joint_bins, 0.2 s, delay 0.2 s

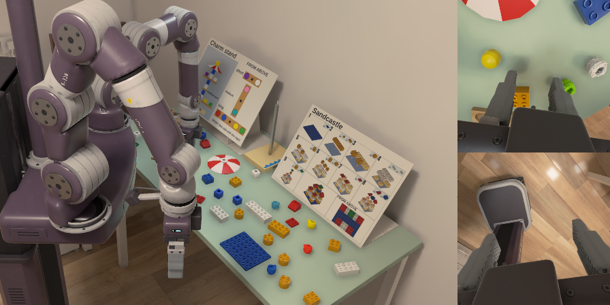R joints 24 -4 17 136 0 31 -24, 269 -281 319, -1 0 -100, 0 -100 0, 94. L joints 50 55 19 101 0 4 -71, 286 460 62, 0 1 -100, -35 -94 -1, 43. Torso joints 808. Base. Camera 285 -995 1057, 8 82 -56, 100 -5 7

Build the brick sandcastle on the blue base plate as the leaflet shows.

128 128 128 128 128 128 128 255 146 128 129 128 128 127 121 116 128 128 128 128
